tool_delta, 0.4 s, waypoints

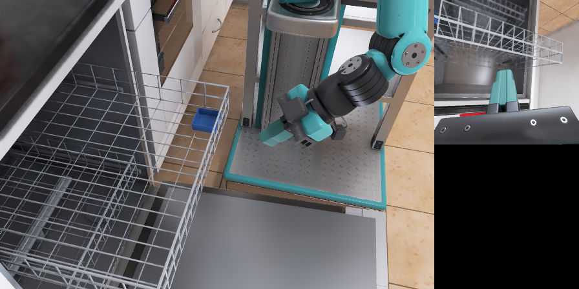R 99 562 523, -75 65 -8, 30 22 -93, 0. Camera 1288, 0 74 67, 100 0 0

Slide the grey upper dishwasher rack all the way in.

R531506573518470534501
